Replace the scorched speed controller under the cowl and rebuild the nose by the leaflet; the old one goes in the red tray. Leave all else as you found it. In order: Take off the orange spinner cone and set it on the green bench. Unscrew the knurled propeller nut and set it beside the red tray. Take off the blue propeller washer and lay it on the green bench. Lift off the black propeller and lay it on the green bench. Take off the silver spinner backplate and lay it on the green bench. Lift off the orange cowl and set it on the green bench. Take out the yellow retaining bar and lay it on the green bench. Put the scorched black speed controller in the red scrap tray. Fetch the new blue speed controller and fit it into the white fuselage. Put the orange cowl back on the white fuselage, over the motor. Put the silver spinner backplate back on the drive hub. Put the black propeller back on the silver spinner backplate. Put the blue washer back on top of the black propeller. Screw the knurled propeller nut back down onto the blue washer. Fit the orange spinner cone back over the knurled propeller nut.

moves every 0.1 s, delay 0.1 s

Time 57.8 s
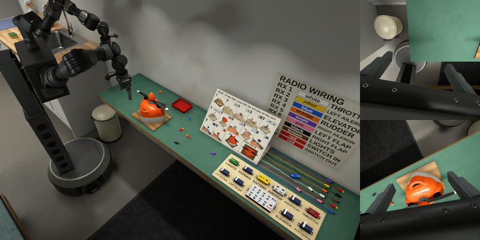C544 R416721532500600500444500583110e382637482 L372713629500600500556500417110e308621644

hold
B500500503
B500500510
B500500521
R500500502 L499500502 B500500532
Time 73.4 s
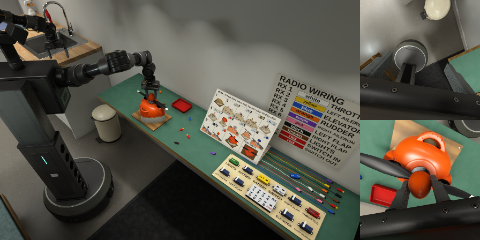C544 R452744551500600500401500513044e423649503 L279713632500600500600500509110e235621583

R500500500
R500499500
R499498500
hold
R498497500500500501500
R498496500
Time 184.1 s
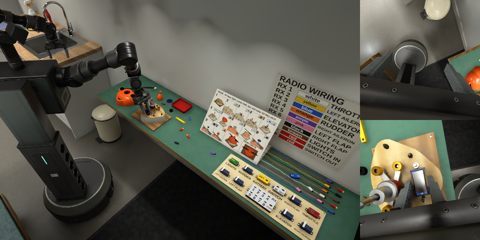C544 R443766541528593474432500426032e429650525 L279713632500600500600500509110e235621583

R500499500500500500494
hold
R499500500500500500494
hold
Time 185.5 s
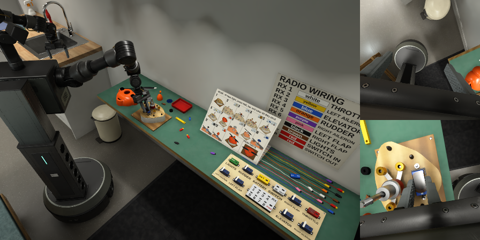C544 R443761541528593475432500426023e427646523 L280713632500600500600500509110e235621583

R508446504500495500500
R518446510500489500500
R528455516500483500500
R540470523500476500500
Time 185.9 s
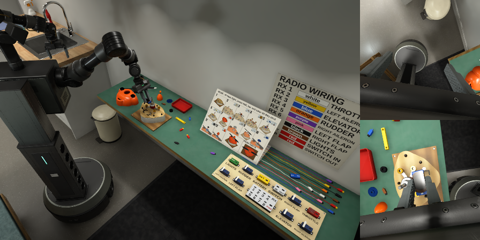C544 R449737544530593478441500419023e415630516 L279713632500600500600500509110e235621583

R549485528500471500500
R555500531500467500500
R556512532500466499500
R555521533501466499500
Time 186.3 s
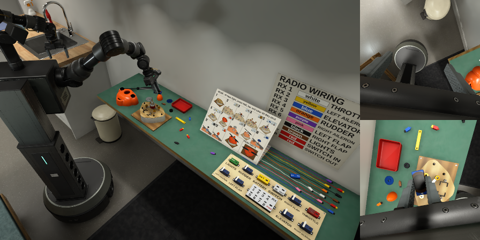C544 R466732553535593490474499403023e417632516 L279713632500600500600500509110e235621583

R552527531501467499500
R549533529501468499500
R546537528500470499500
R540539525500474499500
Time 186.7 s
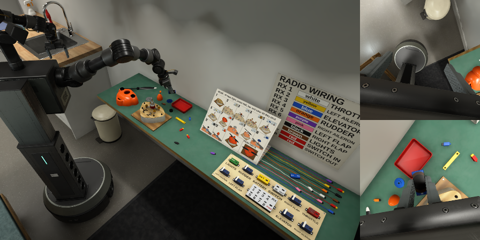C544 R491744567535593510527500404023e429650524 L279713632500600500600500509110e235621583

R533538520501479499500
R522532513501486499500
R512525507500492499500
R503514502500496499500
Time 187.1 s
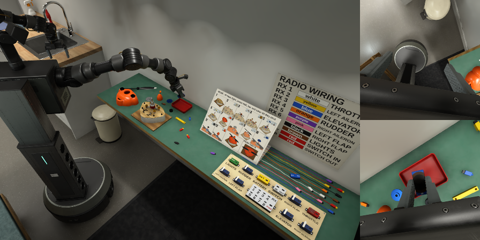C544 R503757574531593519551500414023e434661530 L280713632500600500600500509110e235621583

hold
hold
hold
R500500500
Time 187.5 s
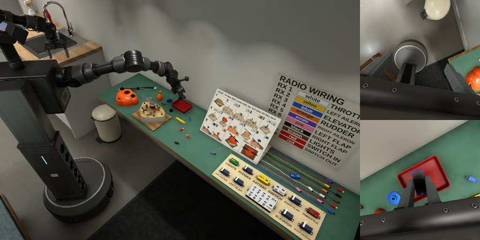C544 R504761575532593520554500416023e435664532 L279713632500600500600500509110e235621583

R500505500
R499514498
R498522497
R498527498
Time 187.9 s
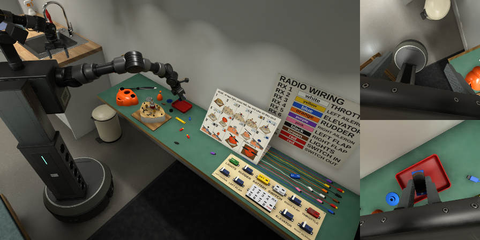C544 R504766574531593520554500416023e436667532 L279713632500600500600500509110e235621583

R499528499
R499528499
R499523499
R499515499
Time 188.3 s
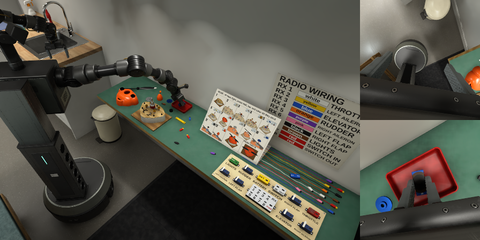C544 R504777574531593520554500416023e437673534 L279713632500600500600500509110e235621583

R499507500
hold
hold
R500500500
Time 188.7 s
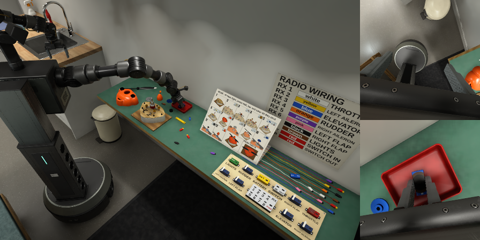C544 R504780574532593520554500416023e438676535 L279713632500600500600500509110e235621583

hold
R500500500500500500515
hold
hold
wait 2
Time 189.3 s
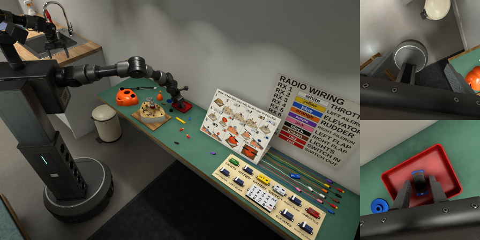C544 R504780574531593520554500416038e438676535 L279713632500600500600500509110e235621583

hold
R500494500
R500488500
R499478499
R497471497500501500500
R490467491500506500500
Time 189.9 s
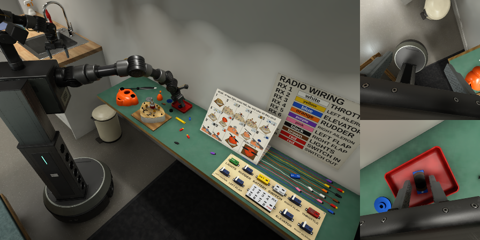C544 R504775574532593520554500416038e437672534 L280713632500600500600500509110e235621583

R480468484500511500500
R467467475500518500500
R457467469500524500500e482460467
R451468467500527500500
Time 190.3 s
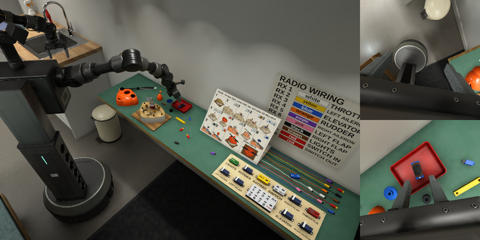C544 R496762568535593515540500408038e433658526 L280713632500600500600500509110e235621583

R446469469500528501500
R443471473500529501500
R441473477500530501500
R439474482499530501500
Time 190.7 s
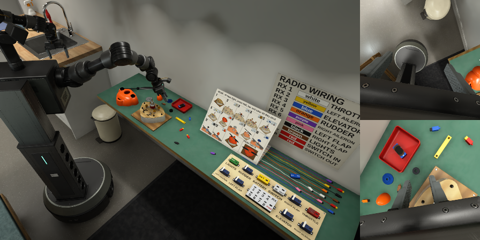C544 R474748555538592501501501400038e424643515 L279713632500600500600500509110e235621583

R438476486499529501500
R439478490499528501500
R445482494500526501500
R456489497499520501500e492487514
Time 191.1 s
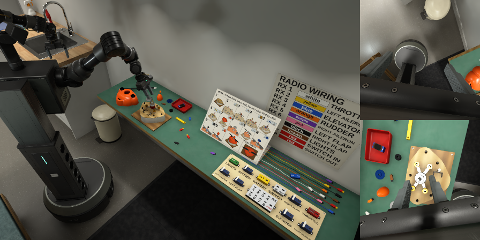C544 R448738550535592486461501408038e415631517 L279713632500600500600500509110e235621583

R470494499499514501500e500498508
R484499500e503503503
R495501500500503501500
hold
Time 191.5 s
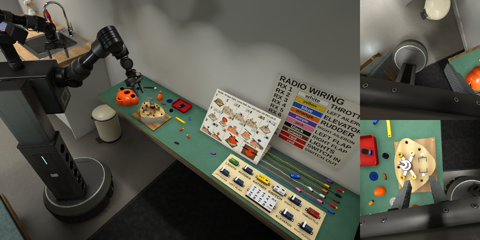C544 R435735549531592478442500418038e414628521 L279713632500600500600500509110e235621583

hold
hold
hold
hold
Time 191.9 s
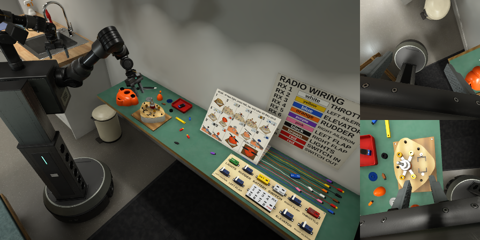C544 R435735549531593478442500419038e414628521 L279713632500600500600500509110e235621583

B500500505
B500500514
B500500525
R498499501 B500500534
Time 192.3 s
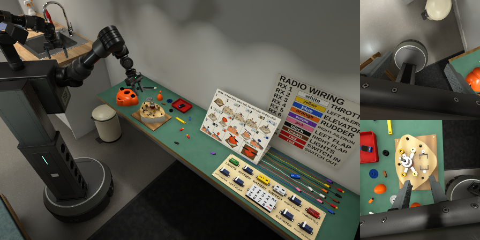C544 R434735553531593479444500417038e414628523 L276713631500600500599500512110e234621582

R498499502 B500500543
L498500500 B500500552
B500500558
B500500564
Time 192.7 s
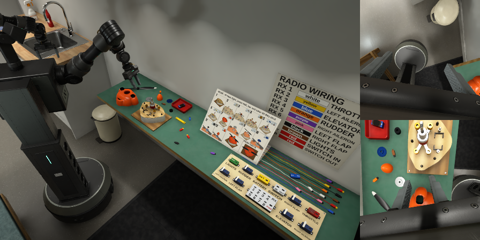C544 R426735575534593483456500410038e411628540 L259713630500600500597500526110e225621575

R499499500 B500500571
B500500575
B499500579
R499500500 L499500499 B499500580
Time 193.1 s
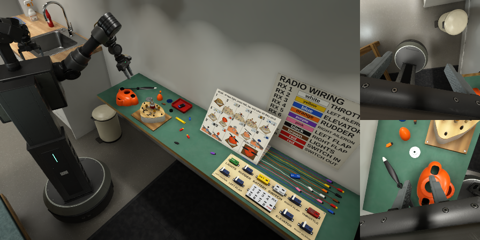C544 R408735605537593491477500403038e402628567 L234713623500600500589500546110e213621562

B500500580
B500500580
L499500500 B500500577
B500500575
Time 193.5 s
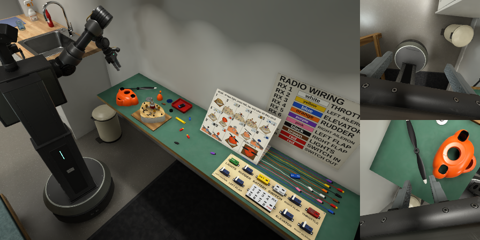C544 R382735633538593500501500400038e385628595 L208713608500600500575500566110e202621544

B500500570
B499500564
B499500556
B500500550
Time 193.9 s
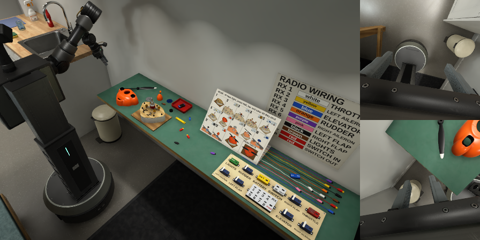C544 R354735651537593508521500402038e364628615 L189713591500600500560500580110e197621527

R502500500 B500500542
R501500500 L500500501 B500500531
L501500501 B500500521
B500500512
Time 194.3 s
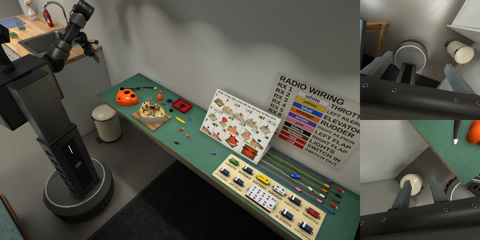C544 R338735659536593512532500405038e350628625 L181713580500600500550500587110e195621516

R502500499 B499500504
B497500499
L501499500 B493500498
L501499500 B489500497
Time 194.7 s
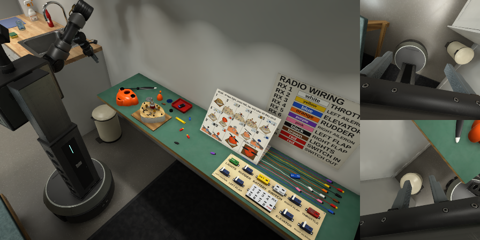C544 R337735659536593513534500406038e349628626 L181714578500600500549500587110e196621514

B485500497
B481500496
B478500496
B475500495
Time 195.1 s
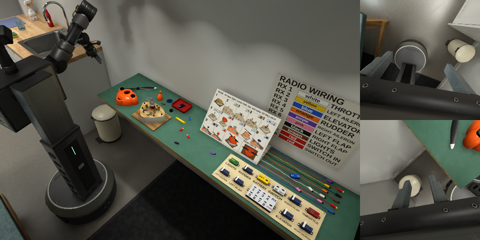C544 R345735654536593512532500405038e355628622 L188713576500600500550500587110e202621512

B470500494
B467500494
B463501493
B460501491
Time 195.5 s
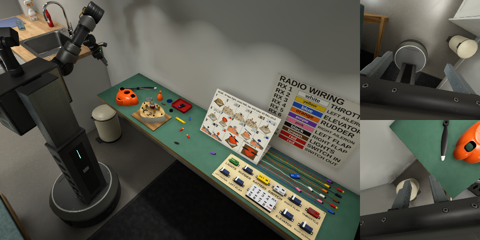C544 R359735647536593512531500405038e368628614 L201713571500600500552500586110e213621507

B456501491
B454500492
L500500499 B451501491
B447501489
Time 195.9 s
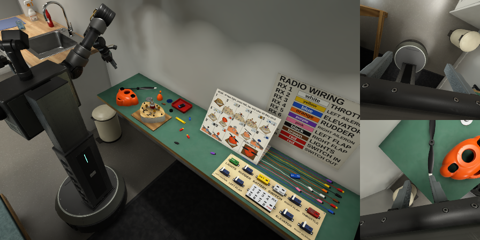C544 R380735636536593510528500404038e387628602 L219713565500600499554500584110e229621500

B445501489
B442501489
B439501487
B438501487
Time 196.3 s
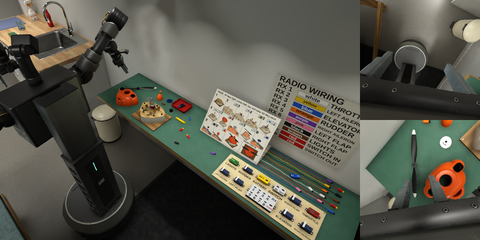C544 R405733617537592510524500403038e413628583 L241713552501600500557499582110e249619487

B436501486
B434501486
B431501488
B429501486
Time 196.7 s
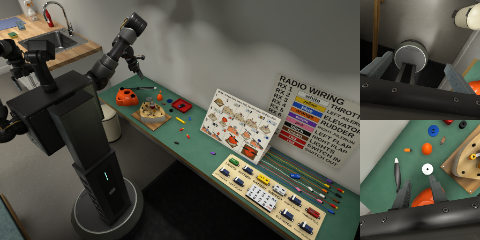C544 R438735597537593507519499402038e448628558 L272714540500600499561501579110e279619471

B429501483
B427501484
B427501484
B427501484
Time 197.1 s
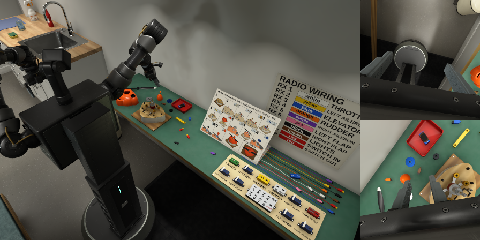C544 R467734574537593506515500401038e470628539 L298713525500600500565500576110e298619459

B425501484
B423501484
B423501483
B425501484
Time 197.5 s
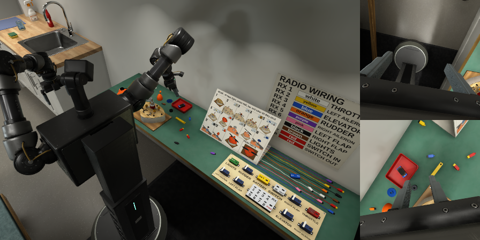C544 R499734546537593504510500400038e498628516 L329712506500600500569500573110e323621443

B426501484
B426501483
B425501483
B427501484
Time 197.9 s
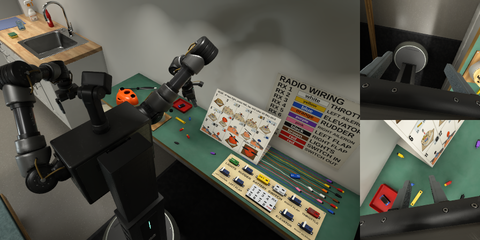C544 R528735521538593502505500400038e527629489 L356714489500600499572500569110e348621425

B428501484
B429501484
B430501485
B430501485
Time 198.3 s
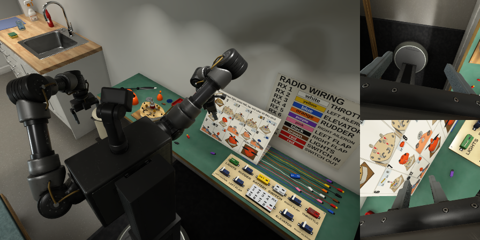C544 R559734489538593500500500400038e559629453 L384713466500600500576500565110e377621400

B432501485
B435501486
B437501487
B439501487
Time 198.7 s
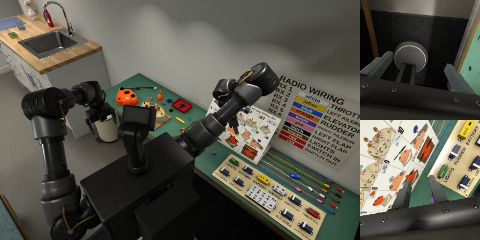C544 R580734464538593499496500400038e576629433 L405713448500600500578500562110e392621386

B442501487
B444501488
B447501489
B449501490
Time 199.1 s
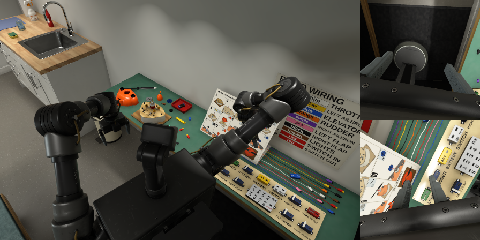C544 R600734440537593497492500400038e595629408 L425713431500600500581500559110e410621369

B452501491
B456501491
B459501492
B461500493
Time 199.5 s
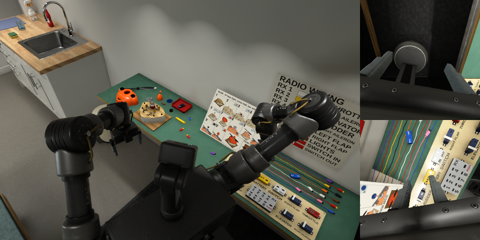C544 R616734419537593496488500401038e610629387 L440713416500600500583500556110e424621354

B465500494
B469500493
B472500494
B476500495
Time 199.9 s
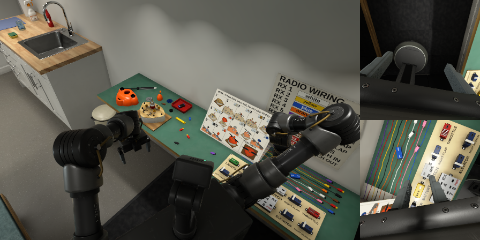C544 R626734404537593495486500401038e620629372 L450713405500600500584500555110e433621343

B480500495
B483500496
B487500497
B491500497
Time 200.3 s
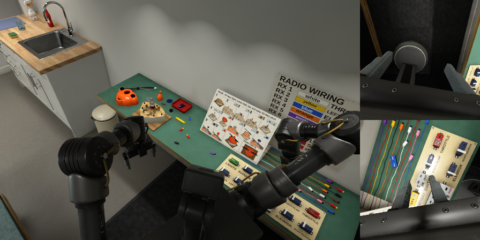C544 R632734396537593495485500401038e626629362 L456713398500600500584500554110e439621336

B495500497
hold
hold
hold
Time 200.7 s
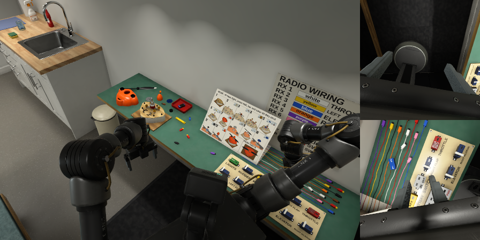C544 R633734394537593494485500401038e628629360 L457713397500600500584500554110e440621334

hold
hold
R507509507
R516518517
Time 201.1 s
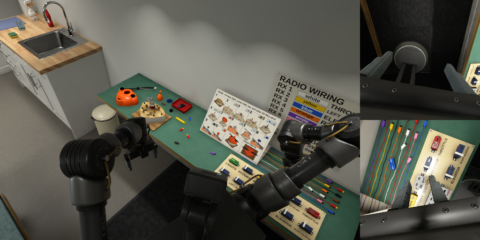C544 R633734394537593494485500401038e628629360 L458713397500600500585500553110e440621334

R525529528
R531537535
R534542537
R534542538
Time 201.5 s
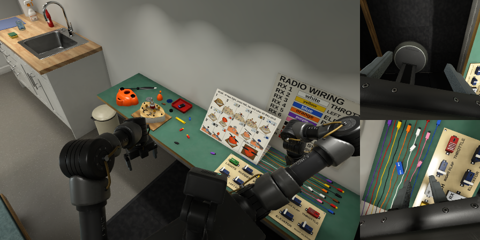C544 R645747406537593494485499401038e633639368 L458713398500600500585500553110e440621334

R532542536 L499501499
R528541532501500500500
R520535522
R512526513
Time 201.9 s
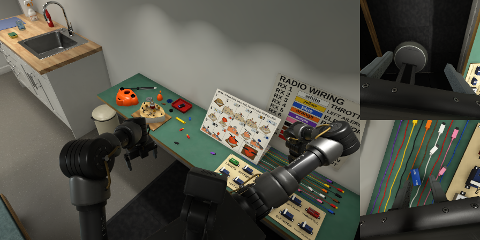C544 R658764420536593493484499401038e637656380 L457713397500600500585500553110e440621334

R505513506501500499500
hold
hold
hold
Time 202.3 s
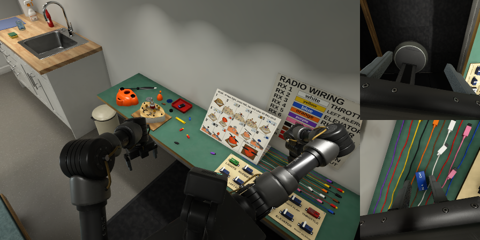C544 R660769422537593494484500401038e638662384 L457713397500600500585500553110e440621334

R500502500
hold
hold
R500502500
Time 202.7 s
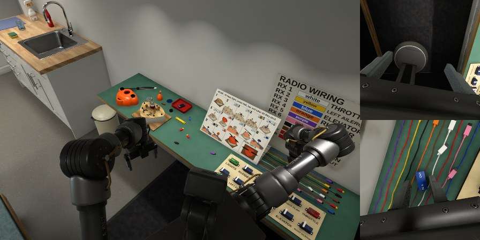C544 R660769422537593494484500401038e638662384 L458713397500600500585500553110e440621334

hold
hold
hold
R499513500
R499525500500501500494
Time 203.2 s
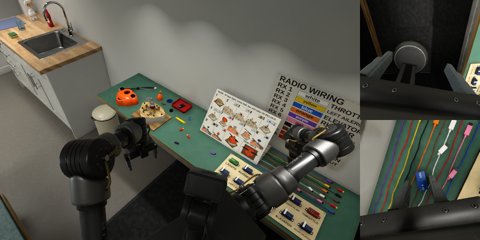C544 R660770423537593494484500401038e638662384 L457713397500600500585500553110e440621334

R499529499
R500525500500500500494
R500514500500500500494
R500504499500500500494
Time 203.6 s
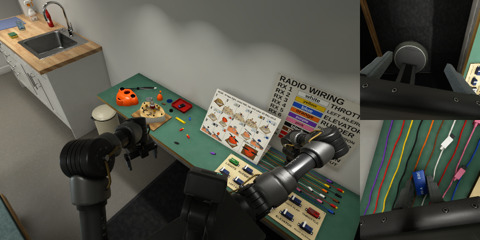C544 R660781423537593494484500401026e639670387 L458713398500600500585500553110e440621334

R499500499500500500494
R499500500500500500494
hold
R500501500500500500494
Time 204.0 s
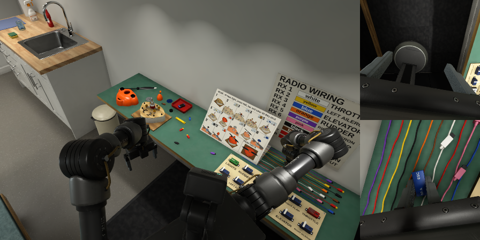C544 R659781422537593493483500401023e639671387 L457713397500600500585500553110e440621334

hold
hold
hold
R500501500
R500498500
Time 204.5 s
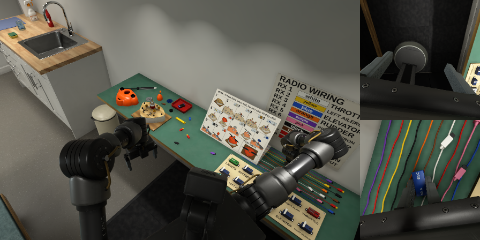C544 R659781422537593493483500401023e639671387 L457713397500600500585500553110e440621334

R500494500
R500486500
R500478499
R498471496
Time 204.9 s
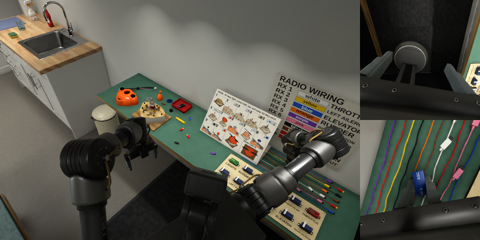C544 R660775422537593494483500401023e638666386 L458713397500600500585500553110e440621334

R495467490500501500500
R492460482500502500500
R490453475500502500500
R488449470500503500500
